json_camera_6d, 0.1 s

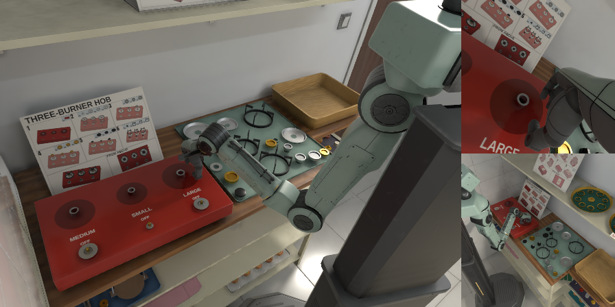R -140 57 1156, -9 76 65, -44 -61 65, 32, tips 21 21 132, 22 92 133, 8 52 89, -13 48 80. Base. Camera 909, 9 -75 -65
{"arm": {"position": [-0.140, 0.057, 1.156], "rotation": [-0.892, 0.227, -0.391, -0.443, -0.613, 0.654], "gripper": 0.032, "thumb": [0.021, 0.021, 0.132], "index": [0.022, 0.092, 0.133], "middle": [0.008, 0.052, 0.089], "ring": [-0.013, 0.048, 0.080]}, "base": [0.000, 0.000, 0.000]}

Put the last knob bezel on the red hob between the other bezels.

{"arm": {"position": [-0.109, 0.039, 1.195], "rotation": [-0.907, 0.208, -0.366, -0.411, -0.626, 0.662], "gripper": 0.033, "thumb": [0.021, 0.021, 0.132], "index": [0.022, 0.092, 0.133], "middle": [0.008, 0.052, 0.089], "ring": [-0.013, 0.048, 0.080]}, "base": [0.000, 0.000, 0.000]}
